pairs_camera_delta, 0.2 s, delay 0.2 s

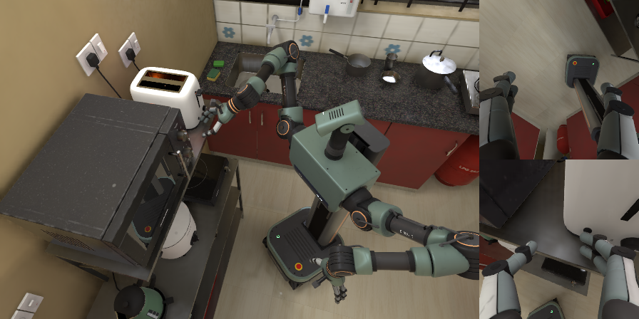R -145 -138 1212, -76 44 48, -12 -82 56, 66, tips 0 -43 145, 12 40 147, -12 41 146. L 303 419 1019, 5 56 83, -50 -70 51, 126, tips 0 75 145, 12 -74 147, -12 -74 147. Camera 2249, -5 -56 -83

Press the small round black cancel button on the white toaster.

R: position x=+45 y=-2 z=-13 rotation rx=-0.6 ry=-6.2 rz=-9.1 grip=+60 thumb thumb_x=+0 thumb_y=-30 thumb_z=+1 index index_x=+0 index_y=+33 index_z=+1 middle middle_x=+0 middle_y=+30 middle_z=+1 | L: position x=-1 y=+0 z=+0
